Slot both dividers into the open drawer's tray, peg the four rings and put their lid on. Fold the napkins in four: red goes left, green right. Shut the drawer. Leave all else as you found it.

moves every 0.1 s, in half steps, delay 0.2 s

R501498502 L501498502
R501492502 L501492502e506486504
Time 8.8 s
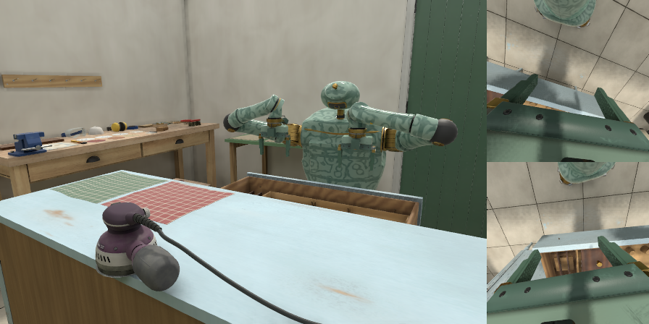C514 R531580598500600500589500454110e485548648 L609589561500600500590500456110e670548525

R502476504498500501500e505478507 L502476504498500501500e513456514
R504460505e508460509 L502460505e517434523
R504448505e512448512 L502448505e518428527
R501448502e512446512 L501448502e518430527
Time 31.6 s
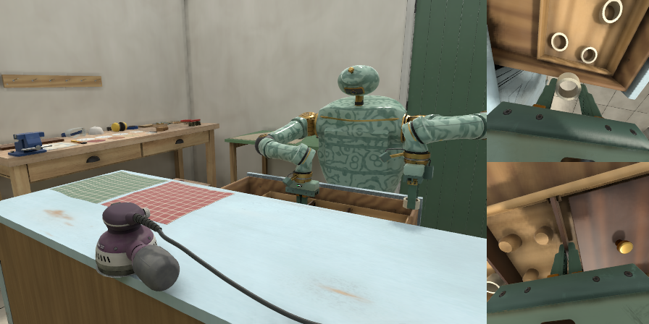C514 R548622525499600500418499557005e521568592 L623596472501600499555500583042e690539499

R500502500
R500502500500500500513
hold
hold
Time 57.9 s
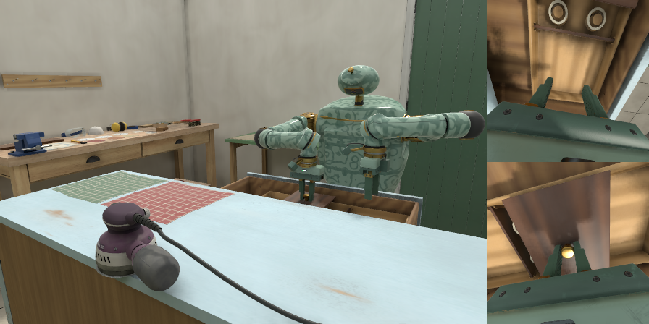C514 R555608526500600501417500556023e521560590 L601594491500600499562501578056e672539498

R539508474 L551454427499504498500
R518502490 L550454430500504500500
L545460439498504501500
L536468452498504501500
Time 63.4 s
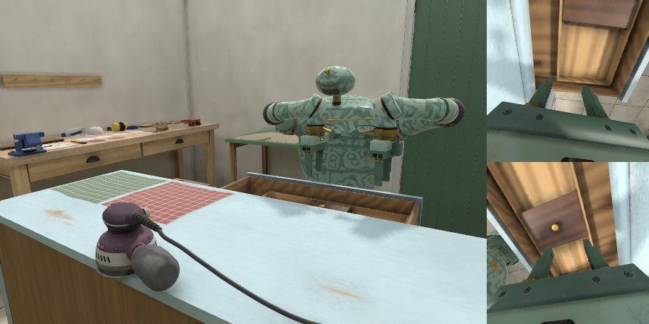C514 R553578513500600500434500425058e527533580 L597578475499600498565502576056e661530510

B515432507
B516430508
B517429508
B517428508
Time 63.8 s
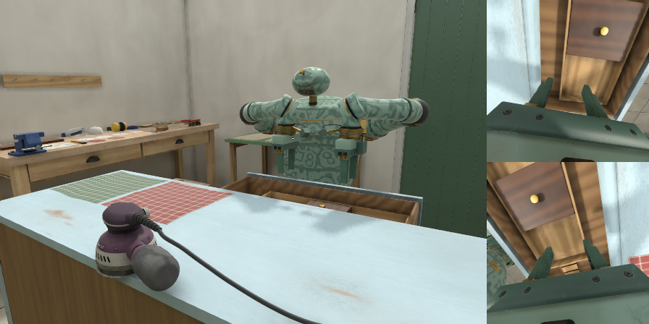C514 R533578521499600500436500423058e502533588 L578578483499600498564502577056e638530521

B516429508
R499498503 B515431507
B515435507
B515437507
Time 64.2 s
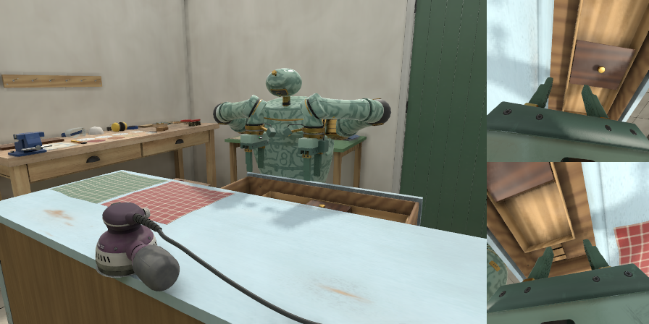C514 R503578530500600500438500422058e474533595 L549578494499600498562502579056e611530532

B514441506
B512446506
B511451506
B509458505
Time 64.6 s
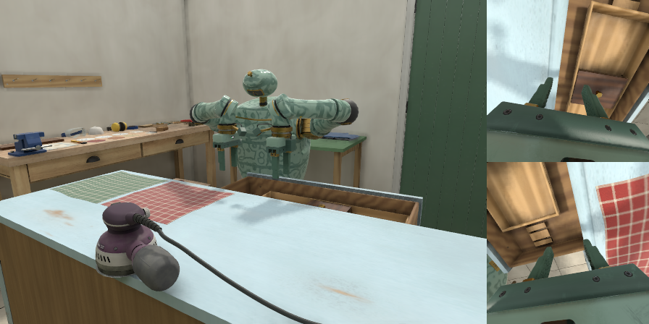C514 R482578537500600500439500421058e449533602 L529578501500600498560502580056e587530541

B508464504
B507471503
B505478502
B503486501
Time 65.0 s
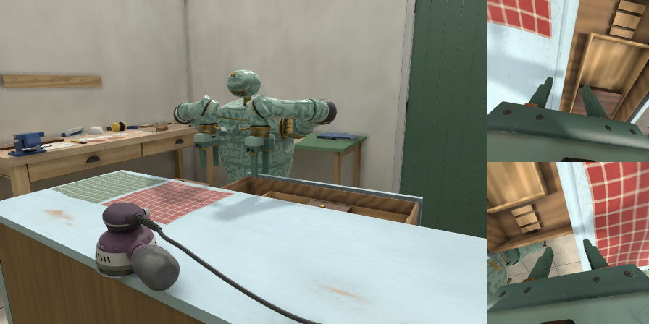C514 R464578542500600500441500420058e432533606 L512578507500600498559502581056e571530548

L503498501 B501494500
B501498500
B502499500
B504498501
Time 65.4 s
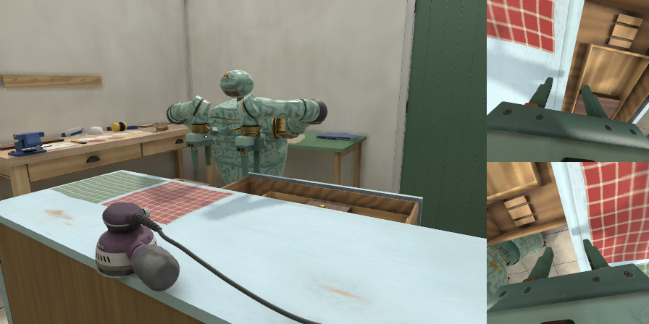C514 R456578544500600500441500419058e425533608 L504578509500600498559502581056e565530550

B505497501
B507496501
B509495501
B510494501
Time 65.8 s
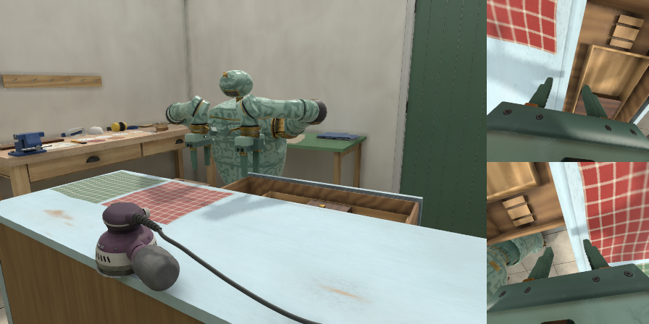C514 R455578543500600500441500419058e424533607 L503578508500600498558502581056e564530549

B512493501
B513492501
B514491501
B515490501
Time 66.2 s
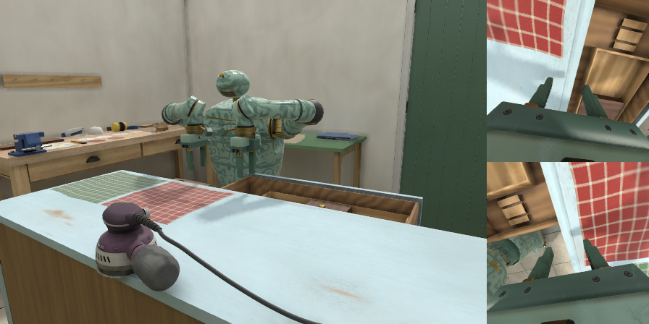C514 R452578540499600500441500419058e420533604 L500578506499600498558502581056e560530546

B517490502
B518489502
B518489502
B518488502
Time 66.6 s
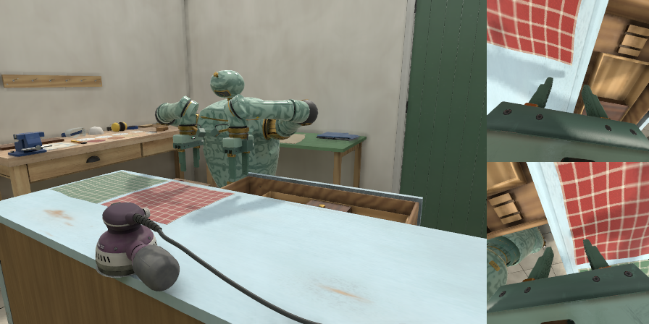C514 R445578536500600500442500419058e413533599 L494578502500600498558502582056e554530543

B519488502
B520488502
B520488502
B519488502
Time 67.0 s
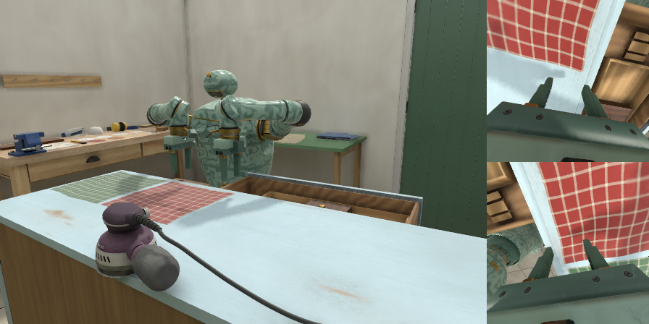C514 R438578531500600500442500418058e406533594 L487578497500600498557502582056e546530539

B519488502
B519488502
B519488502
B518489502
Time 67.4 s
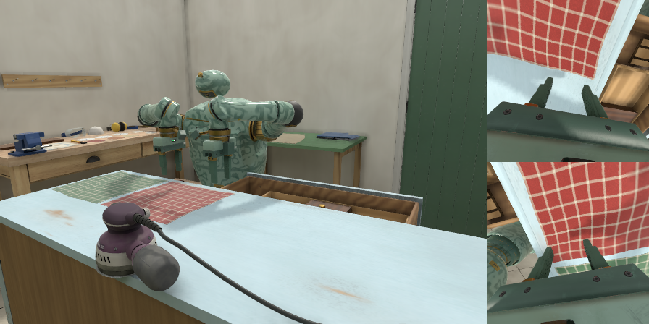C514 R430578526500600500443500418058e398533589 L479578492500600498557502582056e539530534

B518489502
B517489501
B516490501
B514491501
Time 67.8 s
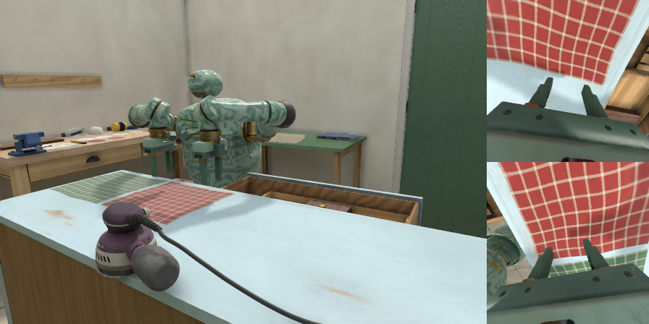C514 R423578520500600500443500418058e390533583 L472578487500600498556502583056e531530529

B513492502
B512493502
B510494501
B509494500
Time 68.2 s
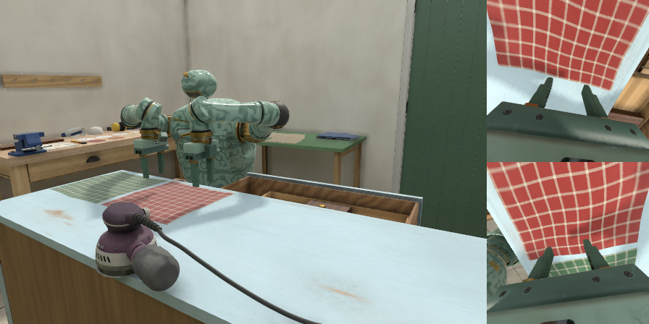C514 R417578516500600500443500417058e384533579 L466578483500600498556502583056e526530526

B507495500
B506496501
B504498501
B502499500
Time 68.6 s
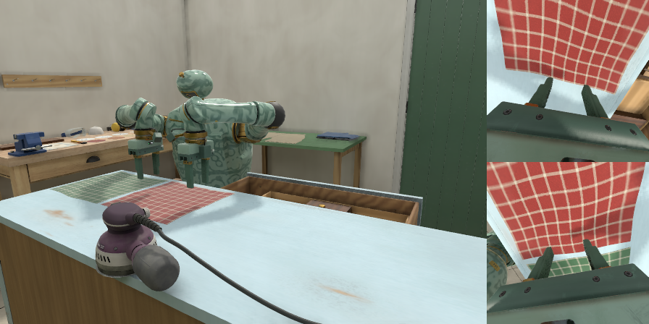C514 R414578514500600500444500417058e380533577 L463578481500600498556502583056e522530523

hold
hold
hold
hold
